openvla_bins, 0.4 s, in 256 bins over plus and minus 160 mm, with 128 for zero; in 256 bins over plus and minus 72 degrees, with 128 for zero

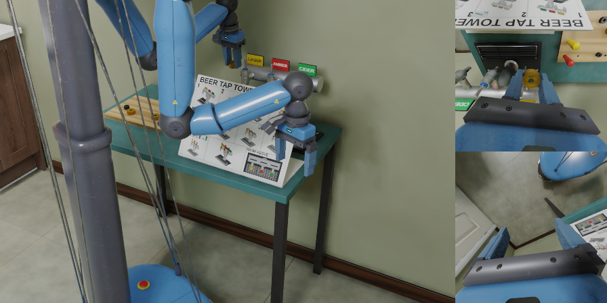R 180 31 1403, 2 86 50, -64 -37 67, 94. L 20 -320 1878, 10 81 58, -75 -32 57, 35. Base. Camera 969, -1 -86 -50

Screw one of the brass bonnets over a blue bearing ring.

128 128 128 128 128 128 255 199 113 104 123 115 124 67 128 128 128
